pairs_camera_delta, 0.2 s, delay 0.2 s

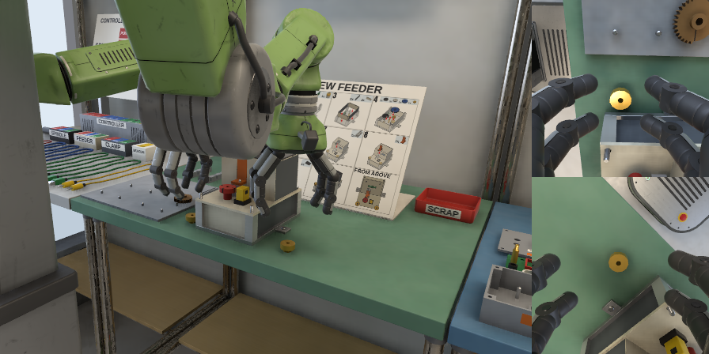R 41 44 705, -4 96 29, -98 2 -21, 86, tips 18 -56 147, 18 46 147, -18 47 147, -18 -46 147. L -163 20 845, -4 96 29, 54 -23 81, 37, tips 18 27 147, 18 -26 147, -18 -26 147, -18 26 147. Base. Camera 335, 3 -96 -29

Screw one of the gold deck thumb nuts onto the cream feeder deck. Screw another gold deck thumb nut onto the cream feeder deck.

R: position x=+3 y=+24 z=+5 rotation rx=-0.1 ry=-0.8 rz=-0.8 grip=-31 thumb thumb_x=+0 thumb_y=+16 thumb_z=+0 index index_x=+0 index_y=-19 index_z=+0 middle middle_x=+0 middle_y=-19 middle_z=+0 ring ring_x=+0 ring_y=+19 ring_z=+0 | L: position x=+4 y=+2 z=-1 rotation rx=-0.2 ry=+0.1 rz=-0.2 grip=+1 thumb thumb_x=+0 thumb_y=+0 thumb_z=-1 index index_x=+0 index_y=+0 index_z=+0 middle middle_x=+0 middle_y=+0 middle_z=+0 ring ring_x=+0 ring_y=+0 ring_z=+0 | base forward=+0 left=+0 turn_left=+0.0
